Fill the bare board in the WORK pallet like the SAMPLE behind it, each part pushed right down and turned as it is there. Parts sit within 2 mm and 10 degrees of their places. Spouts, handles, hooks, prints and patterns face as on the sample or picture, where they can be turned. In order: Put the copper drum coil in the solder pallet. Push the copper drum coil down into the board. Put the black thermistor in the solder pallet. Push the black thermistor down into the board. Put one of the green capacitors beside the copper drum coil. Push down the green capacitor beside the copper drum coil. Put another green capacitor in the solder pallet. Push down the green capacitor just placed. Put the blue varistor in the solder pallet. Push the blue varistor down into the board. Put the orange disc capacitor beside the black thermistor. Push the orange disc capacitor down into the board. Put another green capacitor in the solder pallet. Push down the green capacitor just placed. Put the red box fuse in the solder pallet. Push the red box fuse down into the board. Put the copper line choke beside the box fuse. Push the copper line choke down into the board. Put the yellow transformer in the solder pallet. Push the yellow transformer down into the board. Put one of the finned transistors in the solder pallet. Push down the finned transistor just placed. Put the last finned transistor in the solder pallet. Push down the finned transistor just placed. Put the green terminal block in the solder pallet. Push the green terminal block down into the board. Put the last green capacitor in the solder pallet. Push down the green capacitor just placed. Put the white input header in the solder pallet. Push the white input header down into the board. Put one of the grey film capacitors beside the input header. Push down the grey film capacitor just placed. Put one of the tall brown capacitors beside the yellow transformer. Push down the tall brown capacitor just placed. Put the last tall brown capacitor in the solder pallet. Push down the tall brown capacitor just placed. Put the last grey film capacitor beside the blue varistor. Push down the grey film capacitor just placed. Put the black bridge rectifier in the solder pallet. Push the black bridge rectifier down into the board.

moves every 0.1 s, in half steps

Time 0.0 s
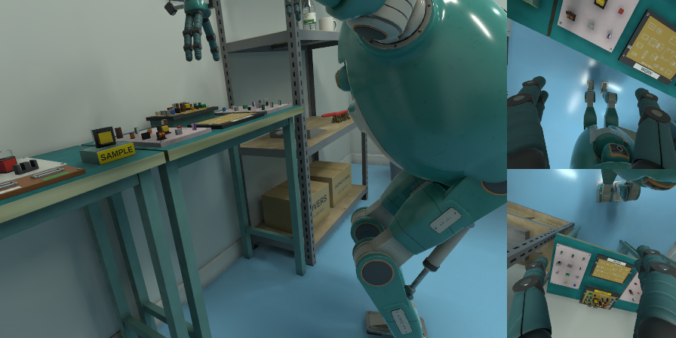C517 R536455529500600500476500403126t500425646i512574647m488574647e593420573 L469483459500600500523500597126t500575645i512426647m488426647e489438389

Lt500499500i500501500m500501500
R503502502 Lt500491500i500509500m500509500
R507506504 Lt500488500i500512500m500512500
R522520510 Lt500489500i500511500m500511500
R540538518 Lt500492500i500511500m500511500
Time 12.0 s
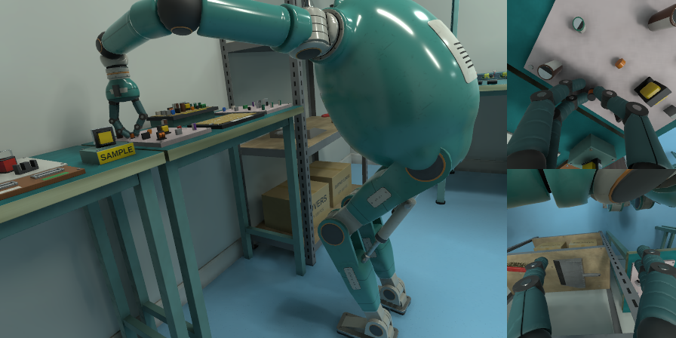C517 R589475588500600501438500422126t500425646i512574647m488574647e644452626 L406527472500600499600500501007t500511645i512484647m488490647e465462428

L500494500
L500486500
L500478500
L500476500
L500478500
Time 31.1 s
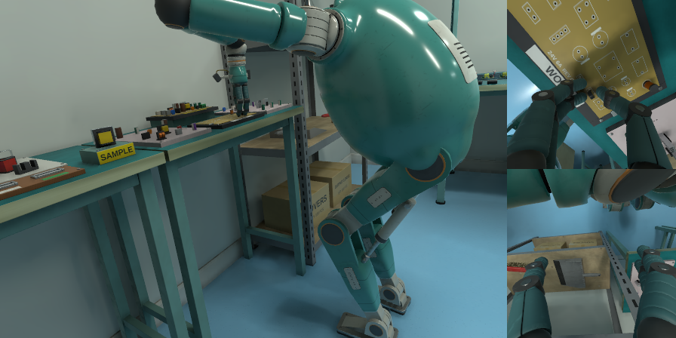C517 R589475588500600501438500422126t500425646i512574647m488574647e644452626 L483527520495600506468492594012t500515646i512485647m488487646e459456448

hold
hold
L500492500m500501500
L500482500
L501476498500502500500
L503474495497504496500
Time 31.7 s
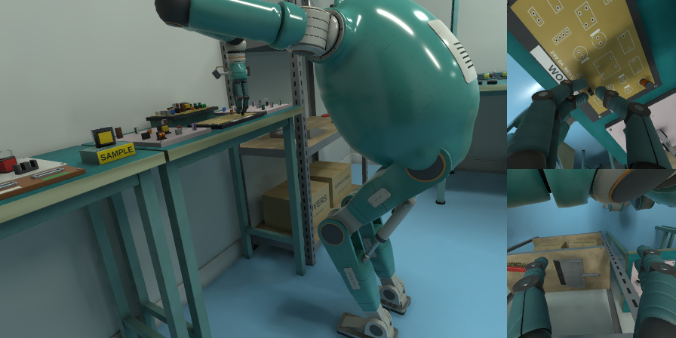C517 R589475588500600501438500422126t500425646i512574647m488574647e644452626 L483524520494600506468492595010t500514645i512485647m488488646e459455447

L508480490494510494500
L510490485492514493500
L509500489494512494500
L504506493495506497500
L502506497
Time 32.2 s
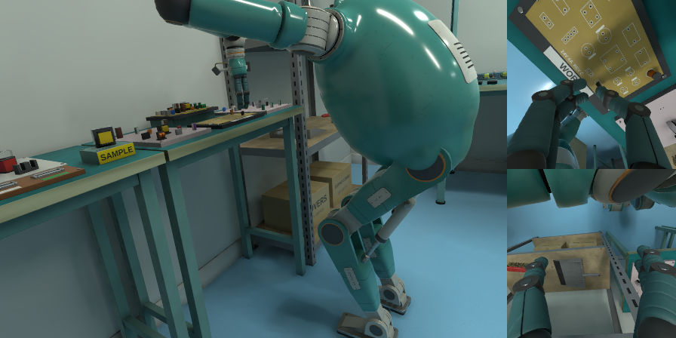C517 R589475588500600501438500422126t500425646i512574647m488574647e644452626 L485521517499600501477499597010t500514645i512485647m488489646e460454447

L501506498
L500508500
L500510500
L500512500
L502512501
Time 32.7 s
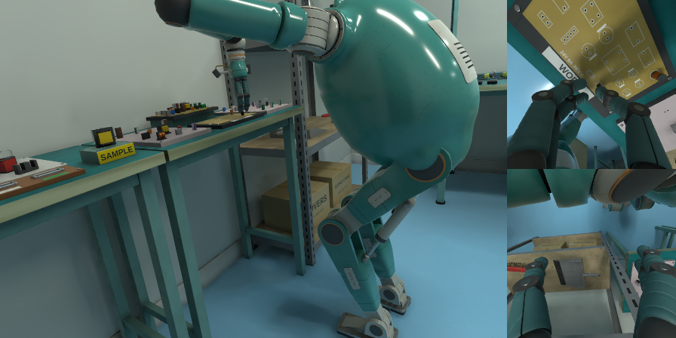C517 R589475588500600501438500422126t500425646i512574647m488574647e644452626 L485524517499600501477499597010t500514645i512485647m488489646e459455447

L501510503
L500512500t500501501e500496504
Lt500503502
Lt500505503
Lt500507504
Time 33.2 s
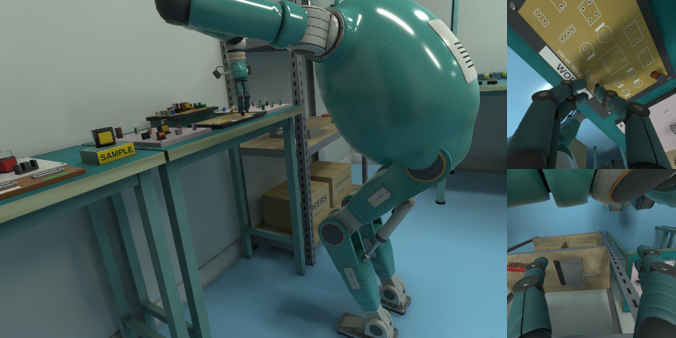C517 R589475588500600501438500422126t500425646i512574647m488574647e644452626 L485524518499600502477498597008t500512645i512485647m488489646e459454448

hold
L501510498t500506501i500498500m500495500
L500500500t500507500
L503488504498502499500t500507500i500499500
L513478526500508500500
L527478550500516500500t500500501
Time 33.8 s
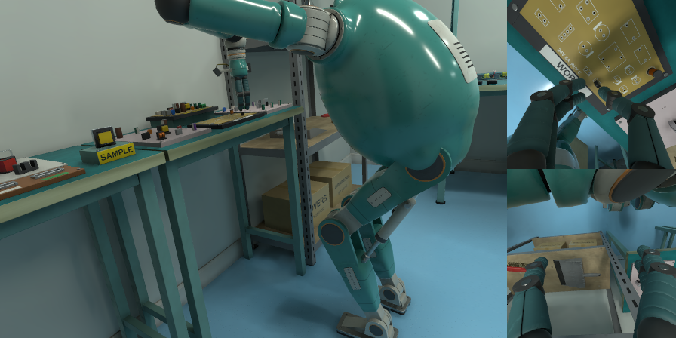C517 R589475588500600501438500422126t500425646i512574647m488574647e644452626 L486521520499600501479498598018t500519645i512484647m488484646e459454450

L544486582498526499500t500499500
L557494607498534499500e495494641
L566498624500538500500t500499500e507496652
L568500625501538498500e524500651
L564500616501536498500
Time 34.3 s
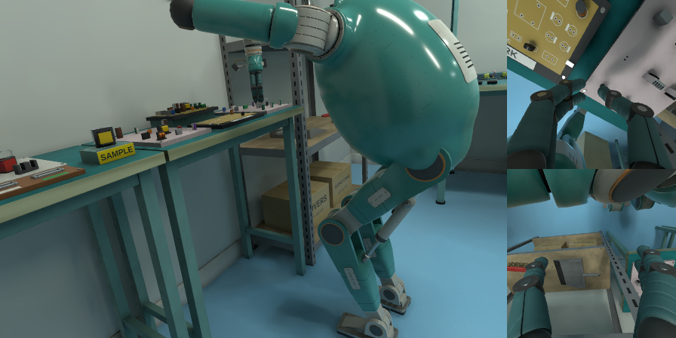C517 R589475588500600501438500422126t500425646i512574647m488574647e644451626 L501520548500600500510500600017t500518646i512484647m488484646e460452486

L552502595502530501500
L534504562502518501500
L517506530503510499500
L505508512
L501506503
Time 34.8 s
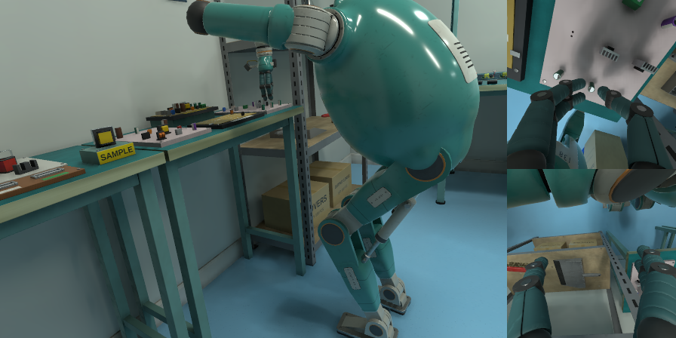C517 R589475588500600501438500422126t500425646i512574647m488574647e644452626 L510521563500600501526499597017t500518646i512484647m488484646e465455503

hold
hold
hold
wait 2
L500508500
L501516498
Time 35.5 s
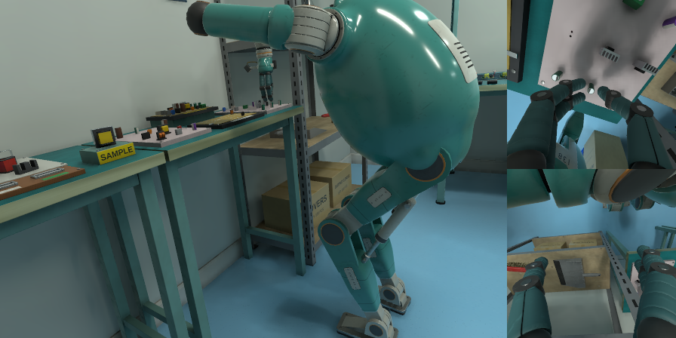C517 R589475588500600501438500422126t500425646i512574647m488574647e644452626 L509522563500600501525499597017t500518646i512484647m488484646e465455502

L501522498
L501522498500498500500
L500518500
L500512500
L500508500
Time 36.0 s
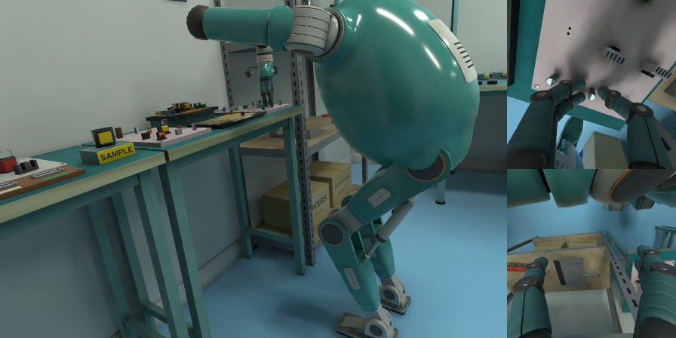C517 R589475588500600501438500422126t500425646i512574647m488574647e644452626 L510527563500600501525499597017t500518646i512484647m488484646e465458503

hold
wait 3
Lt500495500m500507499
hold
Lm500507499
Lm500507499
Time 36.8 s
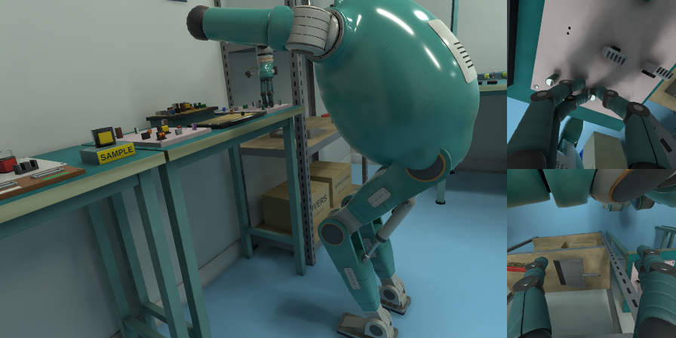C517 R589475588500600501438500422126t500425646i512574647m488574647e644452626 L510527563500600501525499597010t500514646i512484647m488489646e465458503

Lt500498500m500507499
Lt500497499m500508498
Lt500495498m500509497
Lt500494497m500510495
Lt500492497m500510495
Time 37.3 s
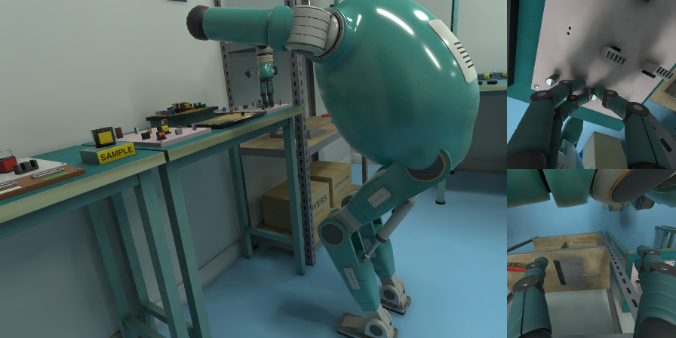C517 R589475588500600501438500422126t500425646i512574647m488574647e644452626 L510527563500600501525499597009t500514646i512484647m488492646e465458503

Lt500492496
hold
hold
L500490500
L498482499
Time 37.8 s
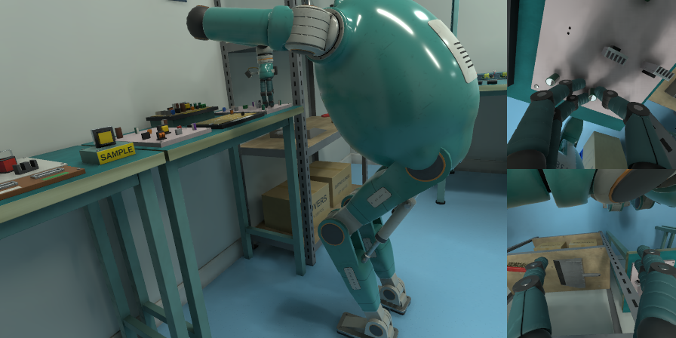C517 R589475588500600501438500422126t500425646i512574647m488574647e644452626 L510526563500600501525499597008t500513645i512484647m488492646e465458503

L493472496
L482468488500502500500
L458474468500506500500e485482453
L432486446498508499500
L409494429500510500500
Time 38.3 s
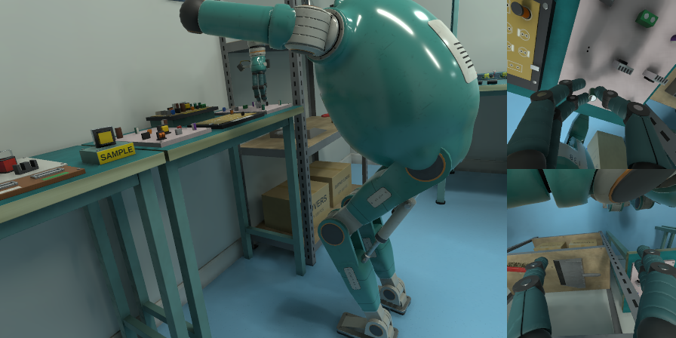C517 R589476588500600500438500422126t500425646i512574647m488574647e644452626 L501520556500600501528499596008t500513645i512484647m488492646e461454492

L400500421500510500500
L406504427499510502500
L422506438499508502500e491504413
L449510460e497500443
L472514480500502500500
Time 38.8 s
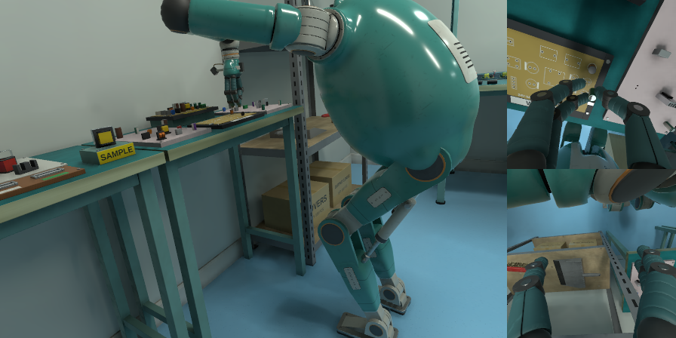C517 R589475588500600501438500422126t500425646i512574647m488574647e644452626 L479521539500600501535499594008t500513645i512484647m488492646e456456467

L490514494
L497510498
L500504500
hold
hold
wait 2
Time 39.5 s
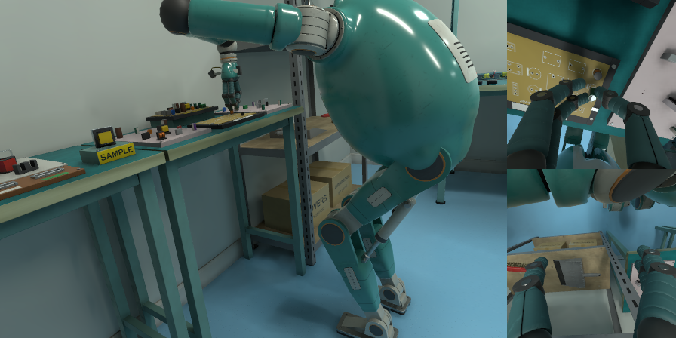C517 R589475588500600501438500422126t500425646i512574647m488574647e644452626 L477523538500600501536499593008t500513645i512484647m488492646e456457466

L500506500496502500500
L500510500494504499500
L500508500496502500500
hold
hold
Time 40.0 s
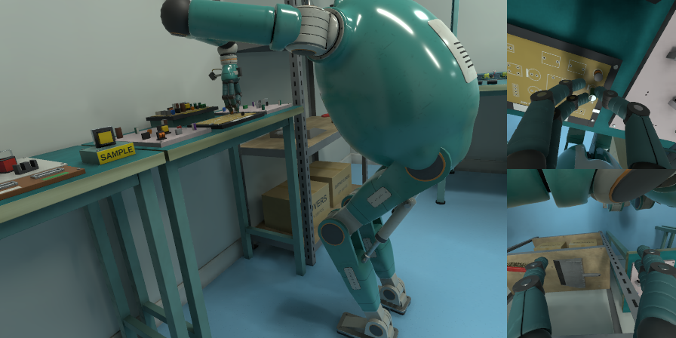C517 R589475588500600501438500422126t500425646i512574647m488574647e644452626 L477525538500600498537502593008t500513645i512484647m488492646e456458467

hold
L500500500503500499500
hold
L500500500
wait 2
L500504500
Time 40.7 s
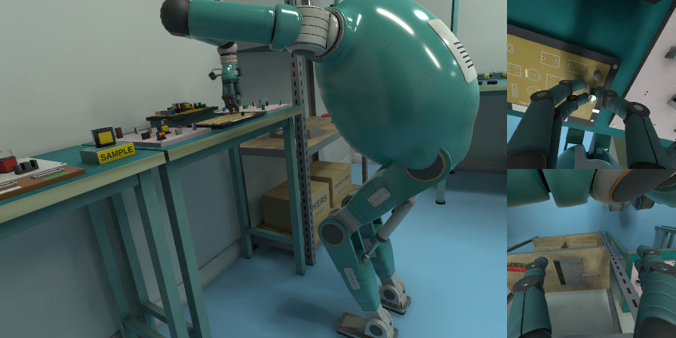C517 R589475588500600501438500422126t500425646i512574647m488574647e644452626 L477525538500600499537501593008t500513645i512484647m488492646e456458467

L500508500
L500508500
L500506500501498498500
L500504500501490498500
L500502500500484500500
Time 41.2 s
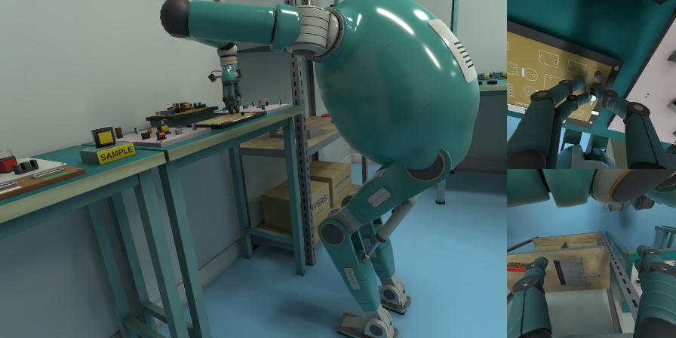C517 R589475588500600501438500422126t500425646i512574647m488574647e644452626 L477526538501600500532500595008t500513645i512484647m488492646e456459467

L500502500500488500500
hold
hold
Lt500500501m500502499
L500500500t500500501m500501500
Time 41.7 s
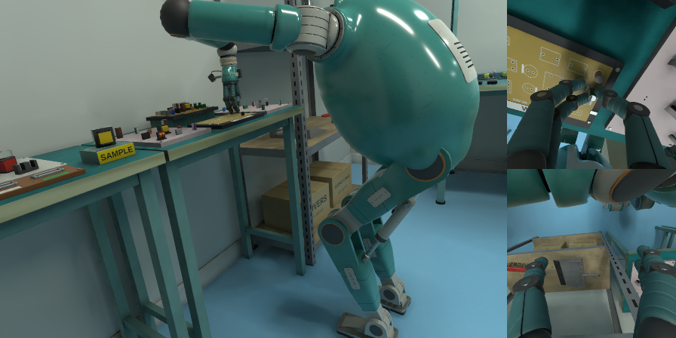C517 R589475588500600501438500422126t500425646i512574647m488574647e644452626 L477526538501600500529500596008t500513645i512484647m488491646e456459467

Lt500501500i500498500m500499500
Lt500502499i500497500m500497500
Lt500503499m500497500
Li500501500
Li500501500m500496500
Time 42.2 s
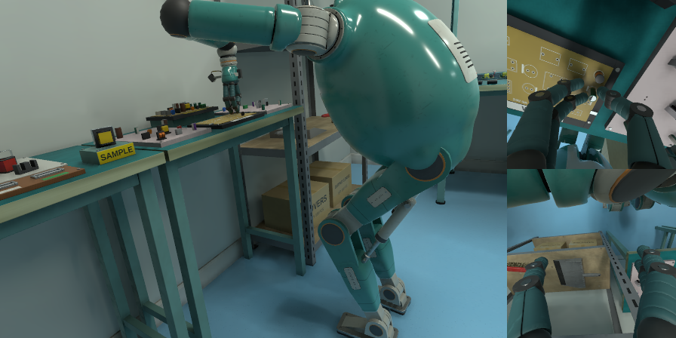C517 R589475588500600501438500422126t500425646i512574647m488574647e644452626 L477526538501600500529500596015t500517645i512482647m488488646e456459466

Lt500501500m500496500
L500496500t500501500m500496500
L500492500m500497501
L500482500
L499470497
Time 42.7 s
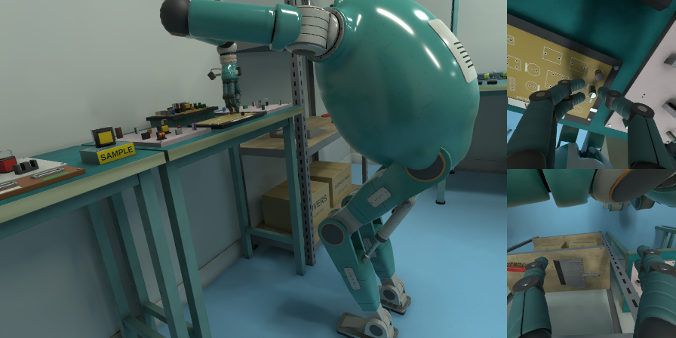C517 R589475588500600501438500422126t500425646i512574647m488574647e644452626 L477524538501600500529500596018t500518645i512482647m488483646e456458466

L500468491501504503500t500501500
L501474482502510501500
L500488479502510501500
L500502484500508500500
L500512491
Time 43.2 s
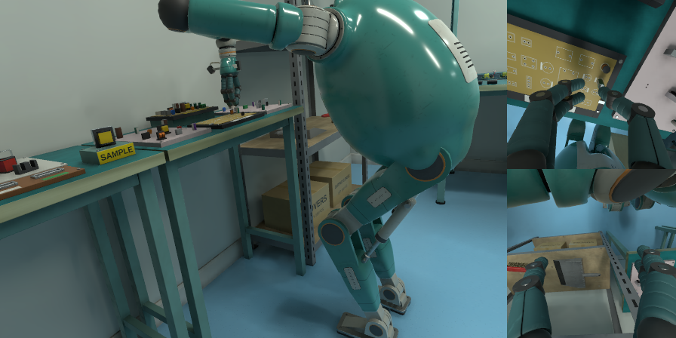C517 R589475588500600501438500422126t500425646i512574647m488574647e644452626 L477520533500600501536499593019t500519645i512482647m488483647e457456462

L499512497500502500500
L500510500
L500510500
L500512500
L500512500
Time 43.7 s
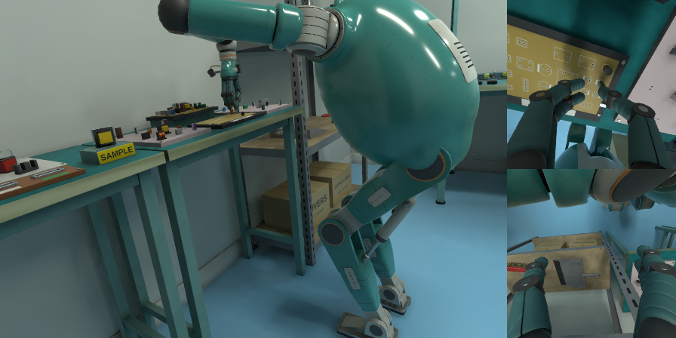C517 R589475588500600501438500422126t500425646i512574647m488574647e644452626 L477522533500600501536499593018t500518645i512482647m488483647e456457461

L500512500t500500501
L500510500
L500510500t500502502
L500512500
Lt500504502
hold
Lt500506502
L499506497t500504502i500501500m500501500
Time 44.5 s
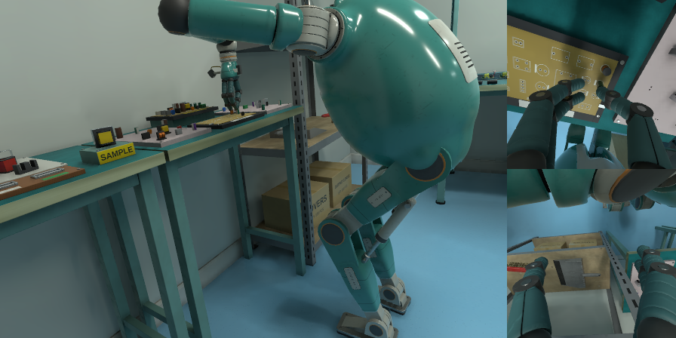C517 R589475588500600501438500422126t500425646i512574647m488574647e644452626 L477523534500600502536498593016t500516644i512482647m488483647e456458461

L500496500
L509488509497494501500
L525484525499484502500e502484533
L546488544500472500500t500499500e505480560
L567494565500458500500
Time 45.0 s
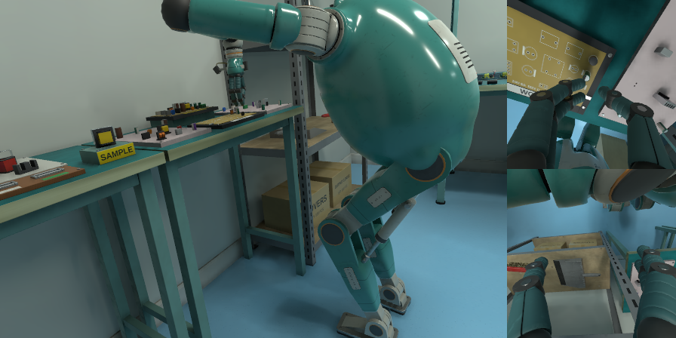C517 R589475588500600501438500422126t500425646i512574647m488574647e644452626 L485520541500600501521499598018t500519646i512483647m488484647e457455469

L582500580500450500500t500499499
L588500585500446500500
L589500586500444500500
L589500586501442498500e547486613
L585500582501446498500
